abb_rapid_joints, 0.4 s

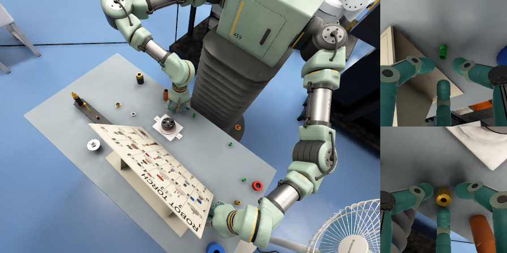R joints 86 29 -112 125 -133 87 -26, 364 -106 23, 0 0 -100, 17 -99 0, 31, tips 0 -23 147, 20 12 146, -20 11 146. L joints 68 32 -58 57 -140 103 66, 648 289 54, 11 -19 -98, 18 97 -16, 25, tips 0 20 147, 18 -11 146, -18 -10 146. Torso joints 321. Base. Camera 723 143 744, -40 -17 -90, -62 78 12
T_ROB_R: MoveAbsJ [85.9,29.3,-111.6,124.9,-132.7,86.8,-26.0], vmax, fine, tool0;
T_ROB_R: g_MoveTo 30.5;
T_ROB_R: Set_thumb [0.0,-23.1,146.5];
T_ROB_R: Set_index [20.4,12.0,146.3];
T_ROB_R: Set_middle [-20.0,11.3,146.3];
T_ROB_L: MoveAbsJ [67.6,32.5,-58.1,56.8,-140.3,102.9,65.8], vmax, fine, tool0;
T_ROB_L: g_MoveTo 25.1;
T_ROB_L: Set_thumb [0.0,20.3,146.8];
T_ROB_L: Set_index [17.9,-10.5,146.2];
T_ROB_L: Set_middle [-17.8,-10.4,146.4];
Set_torso [321.3];
Set_base [0.0,0.0,0.0];

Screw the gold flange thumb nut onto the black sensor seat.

T_ROB_R: MoveAbsJ [85.3,29.3,-111.9,124.6,-133.3,86.4,-25.8], vmax, fine, tool0;
T_ROB_R: g_MoveTo 23.7;
T_ROB_R: Set_thumb [0.0,-18.6,146.5];
T_ROB_R: Set_index [16.9,10.0,146.3];
T_ROB_R: Set_middle [-16.5,9.3,146.3];
T_ROB_L: g_MoveTo 25.6;
T_ROB_L: Set_thumb [0.0,20.9,146.7];
T_ROB_L: Set_index [18.2,-10.6,146.3];
T_ROB_L: Set_middle [-18.1,-10.5,146.5];
Set_base [0.0,-0.1,0.0];
